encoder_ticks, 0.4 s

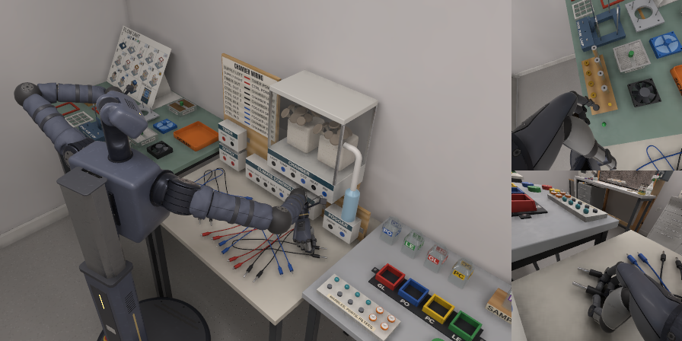R joints 55 56 -79 70 -123 105 11, 437 -559 795, 11 -43 -90, -97 -24 0, 0, tips 18 36 105, 19 58 106, 6 44 70, -10 40 62, -21 39 56. L joints -12 115 14 126 -81 76 -42, 414 341 1057, 17 -49 -85, 0 -87 50, 72, tips 15 12 123, 16 -106 124, 6 -44 74, -10 -40 66, -21 -39 60. Torso joints 701. Base. Camera -743 -964 2133, 69 40 -61, 51 -86 1
2675,2690,1152,2845,646,3248,2173,0,18,36,105,19,58,106,6,44,70,-10,40,62,-21,39,56,1912,3352,2211,3483,1130,2909,1565,72,15,12,123,16,-106,124,6,-44,74,-10,-40,66,-21,-39,60,701,0,0,2048

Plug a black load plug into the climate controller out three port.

2674,2689,1151,2843,646,3245,2172,1,21,60,89,24,34,90,6,44,66,-10,40,58,-21,40,53,1910,3354,2213,3483,1131,2909,1566,72,15,12,123,16,-106,124,6,-44,74,-10,-40,66,-22,-39,60,701,0,0,2048
